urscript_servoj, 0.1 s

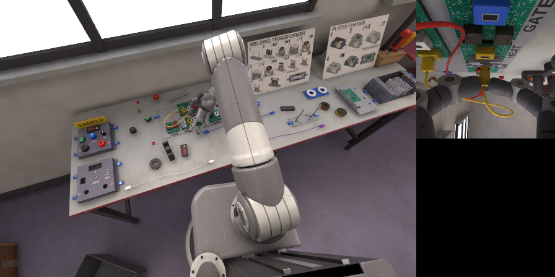R joints -11 60 -19 90 -88 -87 -34, 602 165 60, -17 72 -68, -98 -21 3, 7, tips 0 -17 158, 30 92 177, 0 13 161, -30 93 177. Torso joints 800. Base. Camera 6 148 852, 49 -7 -87, -13 -99 0
servoj([-0.1856, 1.0412, -0.3341, 1.5745, -1.5296, -1.5131, -0.5972])
rq_move(243)
set_thumb([0.000, -0.017, 0.158])
set_index([0.030, 0.092, 0.177])
set_middle([0.000, 0.013, 0.161])
set_ring([-0.030, 0.093, 0.177])
set_torso([0.800])
set_base([0.000, 0.000, 0.0000])

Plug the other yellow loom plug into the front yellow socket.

servoj([-0.1837, 1.0494, -0.3320, 1.5651, -1.5324, -1.5176, -0.5919])
rq_move(255)
set_thumb([0.000, -0.008, 0.152])
set_index([0.030, 0.093, 0.176])
set_middle([0.000, 0.000, 0.152])
set_base([0.000, 0.000, -0.0002])
